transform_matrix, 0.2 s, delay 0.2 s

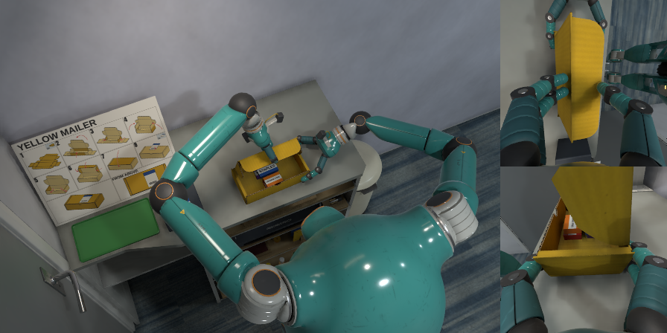R 445 -62 881, 0 92 -40, 100 1 1, 104, tips 0 -60 146, 12 61 147, -12 61 147. L 446 29 1011, -16 -26 -95, -99 2 16, 42, tips 0 29 146, 12 -31 146, -12 -31 147. Base. Camera -247 338 2332, 45 -16 -88, -39 -92 -4
right matrix: -0.011 1.000 -0.004 0.445 0.401 0.008 0.916 -0.062 0.916 0.008 -0.401 0.881; gripper: 0.104; thumb: 0.000 -0.060 0.146; index: 0.012 0.061 0.147; middle: -0.012 0.061 0.147
left matrix: 0.027 -0.987 -0.157 0.446 -0.964 0.015 -0.264 0.029 0.263 0.158 -0.952 1.011; gripper: 0.042; thumb: 0.000 0.029 0.146; index: 0.012 -0.031 0.146; middle: -0.012 -0.031 0.147
base: 0.000 0.000 0.000

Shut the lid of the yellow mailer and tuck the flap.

right matrix: -0.012 1.000 -0.004 0.445 0.401 0.009 0.916 -0.062 0.916 0.009 -0.401 0.881; gripper: 0.089; thumb: 0.000 -0.033 0.147; index: 0.012 0.036 0.148; middle: -0.012 0.039 0.148
left matrix: 0.025 -0.993 -0.119 0.417 -0.965 0.007 -0.261 0.029 0.260 0.121 -0.958 0.986; gripper: 0.045; thumb: 0.000 0.032 0.146; middle: -0.012 -0.030 0.147
